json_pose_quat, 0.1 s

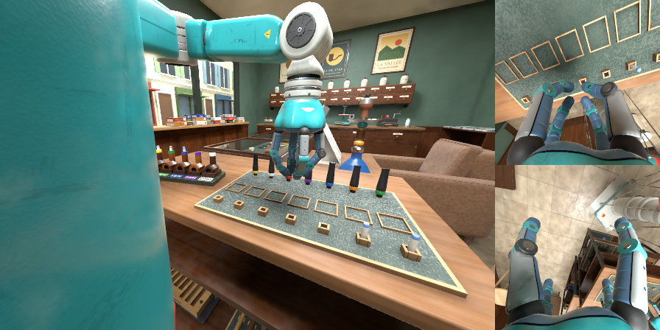R 341 -299 1128, 0 0 -100, 0 100 0, 126, tips 0 -73 123, 72 0 123, 0 72 123, -72 0 123. L 362 288 966, 0 0 -100, 82 -57 0, 20, tips 0 17 124, 16 0 124, 0 -16 123, -16 0 123. Base. Head 58 16. Camera 126 80 1065, 50 82 -28, 85 -53 0
{"right": {"position": [0.341, -0.299, 1.128], "rotation": [0.001, 0.001, -1.000, -0.002], "gripper": 0.126, "thumb": [0.000, -0.073, 0.123], "index": [0.072, 0.000, 0.123], "middle": [0.000, 0.072, 0.123], "ring": [-0.072, 0.000, 0.123]}, "left": {"position": [0.362, 0.288, 0.966], "rotation": [0.002, -0.886, -0.463, 0.001], "gripper": 0.020, "thumb": [0.000, 0.017, 0.124], "index": [0.016, 0.000, 0.124], "middle": [0.000, -0.016, 0.123], "ring": [-0.016, 0.000, 0.123]}, "base": [0.000, 0.000, 0.000], "head": [1.018, 0.287]}

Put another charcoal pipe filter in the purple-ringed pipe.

{"right": {"rotation": [0.002, 0.001, -1.000, -0.003]}, "left": {"position": [0.380, 0.236, 0.960], "rotation": [-0.002, -0.890, -0.455, -0.001], "thumb": [0.000, 0.017, 0.123], "index": [0.015, 0.000, 0.123], "middle": [0.000, -0.017, 0.123], "ring": [-0.017, 0.000, 0.123]}}
